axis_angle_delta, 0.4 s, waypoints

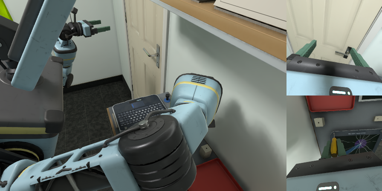R 578 -152 140, 0 2 -100, -99 -17 -1, 19. L 409 506 355, 97 24 -7, 24 -97 -2, 110. Base. Camera 290 -484 663, 24 72 -65, 94 -35 -3

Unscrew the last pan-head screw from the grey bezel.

right position: 0.0 0.0 -0.4; rotation: -0.07 -0.19 0.98 0.3; gripper: 0.0
left position: 0.0 0.0 0.0; rotation: 0.87 0.40 0.30 0.1
base: 0.0 0.0 0.0
